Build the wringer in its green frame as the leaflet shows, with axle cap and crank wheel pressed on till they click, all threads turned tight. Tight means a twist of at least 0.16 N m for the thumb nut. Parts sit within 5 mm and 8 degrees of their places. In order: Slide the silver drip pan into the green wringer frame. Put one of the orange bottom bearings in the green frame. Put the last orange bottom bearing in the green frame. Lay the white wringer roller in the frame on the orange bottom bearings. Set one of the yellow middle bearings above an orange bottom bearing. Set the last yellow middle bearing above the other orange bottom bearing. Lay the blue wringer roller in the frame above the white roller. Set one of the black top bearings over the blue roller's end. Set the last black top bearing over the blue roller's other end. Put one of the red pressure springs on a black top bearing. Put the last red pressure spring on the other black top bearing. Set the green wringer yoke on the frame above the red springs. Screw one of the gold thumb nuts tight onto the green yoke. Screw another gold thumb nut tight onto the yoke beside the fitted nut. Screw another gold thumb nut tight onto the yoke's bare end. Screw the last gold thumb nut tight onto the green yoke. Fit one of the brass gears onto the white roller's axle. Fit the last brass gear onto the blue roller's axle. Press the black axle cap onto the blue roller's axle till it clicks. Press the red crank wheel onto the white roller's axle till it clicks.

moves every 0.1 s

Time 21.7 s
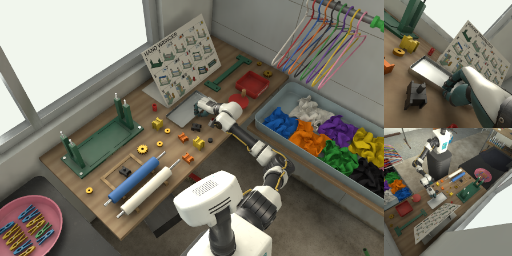C552 R511809519469591528432458560000t516542623i524553626m508554625r490540563l479539557e589787426

R499466498i494479489m496482489r500500497
R500458498i495478489m497481489r500500497l500500498
R500465498r500500497l500500498
R500480498
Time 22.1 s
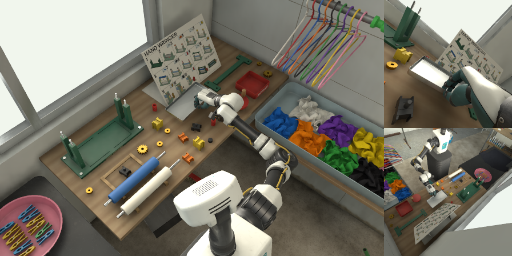C552 R511796519469591528432458560000t515542623i524552626m506554625r490540559l479540554e591781429

R500494498t506535479r500501498l500501498
hold
hold
R500497498m498481488r499501498l500501499
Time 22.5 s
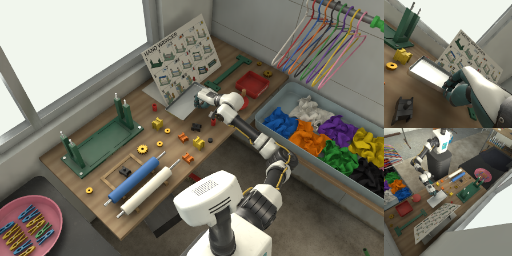C552 R511796519469591528432458560000t515542623i524552625m506554625r490541558l479541552e591780429

hold
hold
Rr500502499l500500499
hold
hold
